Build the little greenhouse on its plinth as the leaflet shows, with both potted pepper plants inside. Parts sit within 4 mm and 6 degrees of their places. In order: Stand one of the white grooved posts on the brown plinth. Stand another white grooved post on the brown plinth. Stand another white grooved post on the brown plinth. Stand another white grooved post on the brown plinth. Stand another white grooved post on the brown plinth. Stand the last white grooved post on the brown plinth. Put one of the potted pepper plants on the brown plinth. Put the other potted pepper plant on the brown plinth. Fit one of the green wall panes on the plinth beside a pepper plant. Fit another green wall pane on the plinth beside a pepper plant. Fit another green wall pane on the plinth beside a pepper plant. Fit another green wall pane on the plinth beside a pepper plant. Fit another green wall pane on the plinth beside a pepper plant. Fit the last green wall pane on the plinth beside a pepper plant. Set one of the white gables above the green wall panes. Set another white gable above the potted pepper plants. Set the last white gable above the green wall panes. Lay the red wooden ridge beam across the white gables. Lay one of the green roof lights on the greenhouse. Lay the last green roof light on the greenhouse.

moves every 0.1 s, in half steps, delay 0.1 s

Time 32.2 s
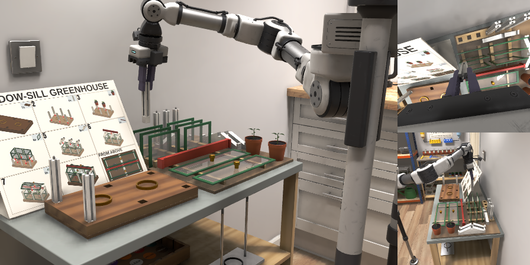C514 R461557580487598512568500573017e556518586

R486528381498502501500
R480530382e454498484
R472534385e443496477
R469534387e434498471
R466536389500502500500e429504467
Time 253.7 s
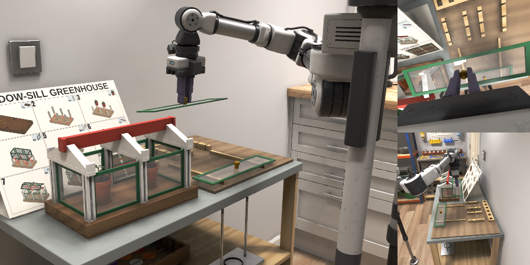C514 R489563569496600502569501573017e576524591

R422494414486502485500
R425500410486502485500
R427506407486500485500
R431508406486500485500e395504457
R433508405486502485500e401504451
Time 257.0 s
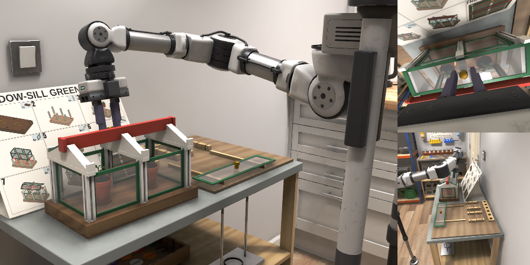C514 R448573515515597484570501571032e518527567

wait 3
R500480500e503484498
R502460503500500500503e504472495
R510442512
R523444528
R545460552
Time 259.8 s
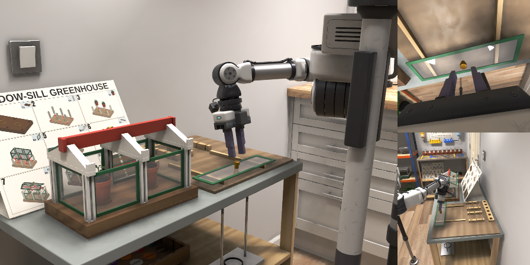C514 R529600561515598485568501573035e609540589

R500502500
hold
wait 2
R500514500
R501528502
R501538502
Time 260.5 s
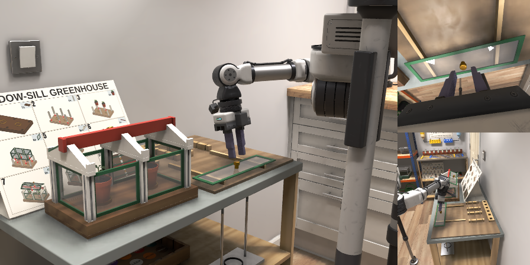C514 R530601561515598485568501573035e609541589

R499536503
R500526500
R500512500
hold
hold
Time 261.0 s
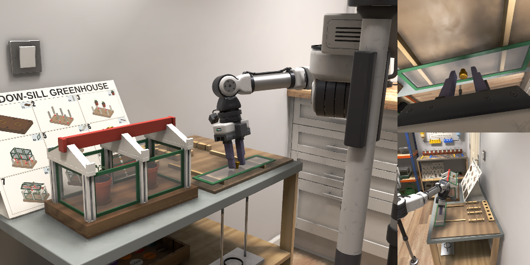C514 R530609561515598484568501573035e609545589

R500500500500500500465
hold
hold
hold
hold
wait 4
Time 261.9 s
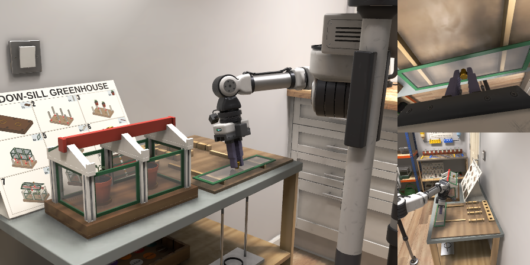C514 R530609561515598484568501573017e609545589

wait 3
R500482500
R500462500
R501434497e499460498
R500412493501500502500
R502396485502500503500
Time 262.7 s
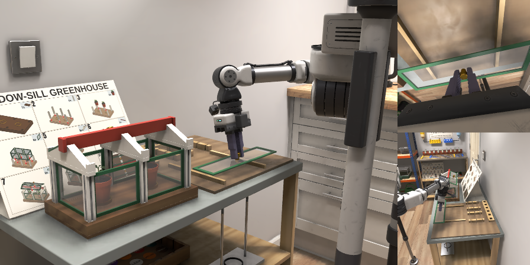C514 R530600561515598485568501574017e609542589

R505394473504500502500
R499396458505500504500e491442494
R490404443506502506500e481438496
R475416431508502509500e463436497
R459430424509500511500e442438501
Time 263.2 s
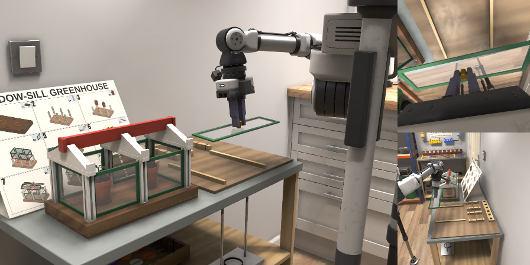C514 R529574552511599490568500573017e608527587

R442446419510500512500e420436501
R432458418511500514500e405434496
R423472419513502513500e384454500
R415482421514502515500e369478502
R410492424512502516500e354502497
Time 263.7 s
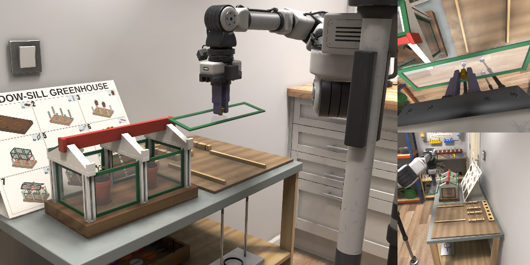C514 R511563530500600502569499572017e580511587

R408498428512500516500e358498485
R406500429512500516500e359504475
R404502430514500515500e366492459
R404504433514502515500e370502452
R403504436515502516500e378504445
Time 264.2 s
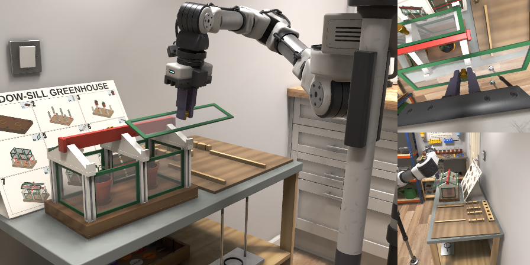C514 R491563514489599512569499572017e552511582

R404506438512502516500
R406510441512500516500
R421514453511500514500
R440516465509500511500
R465512482
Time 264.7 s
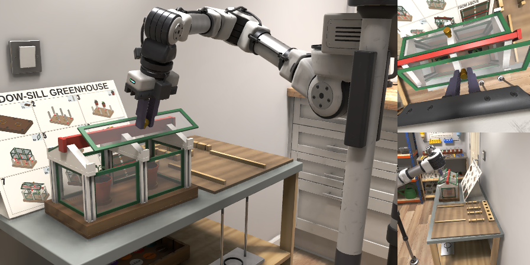C514 R469565500477595523570500571017e526510567

R481508493502500503500
hold
hold
hold
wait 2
R501510502
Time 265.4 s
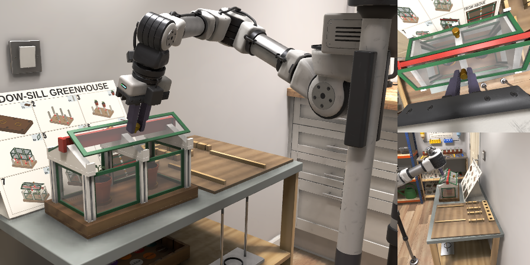C514 R465566498476594524570500571017e522510564

R501522502e500502500
R499526503499498498500
R498522501494498494500
R499516503491500489500
R499512503488500489500
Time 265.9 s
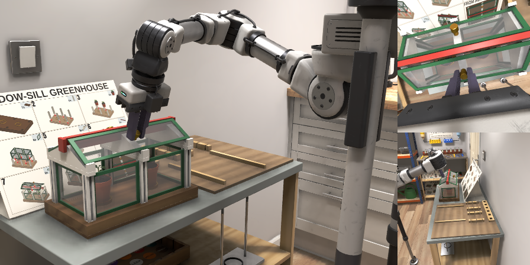C514 R465571499478595521570500572017e522512565

R498508501489500490500
R500506500492500491500
hold
R500502500499500498500
hold
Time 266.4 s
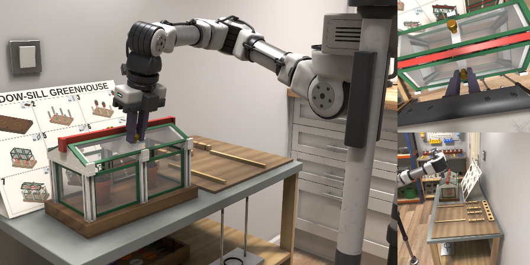C514 R465573499484598515570500572017e522516567

hold
R500502500500500500515
hold
hold
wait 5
R500484500
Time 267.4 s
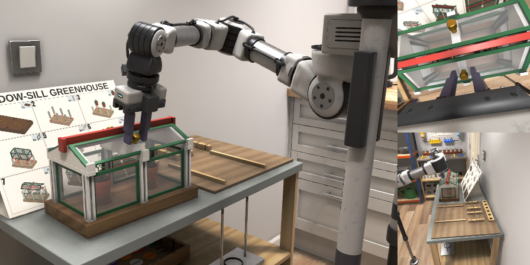C514 R465573499485598515570500572032e522516567

R500468500500500500528
R505444504499500498500
R513432513498500497500e522470505
R529428531494500494500
R545436549491500489500
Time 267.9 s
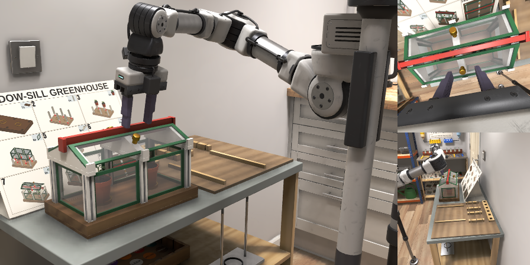C514 R467562500486598514570500572058e524513567

R559450564487500487500
R564462568486500485500
R565470566487500487500e570516548
R559474560489500486500e565512539
R546482547491500489500
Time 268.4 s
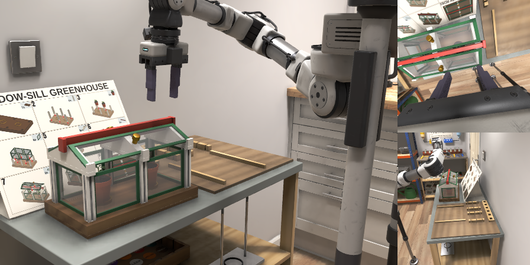C514 R483550517497600502570501572060e544514580

R529490531495500492500
R514496515
hold
hold
R500500500
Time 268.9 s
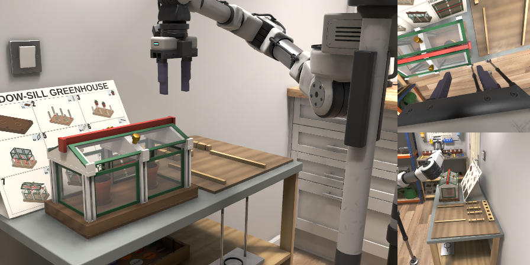C514 R487548521500600500570500572060e548515583

hold
hold
hold
hold
hold
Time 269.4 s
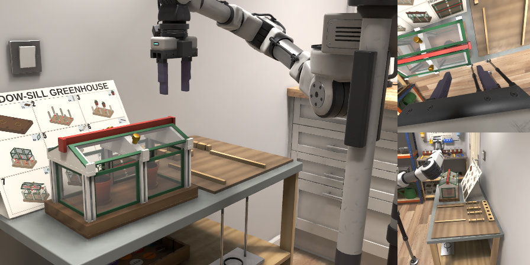C514 R487548521500600500570500572060e548515583

hold
hold
hold
hold
hold
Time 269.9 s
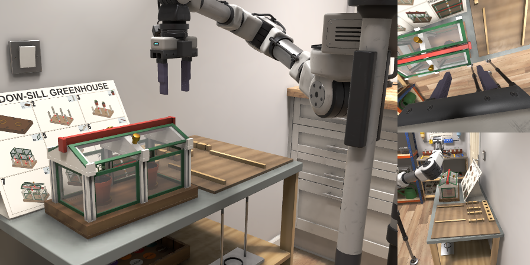C514 R487548521500600500570500572060e548515583

done
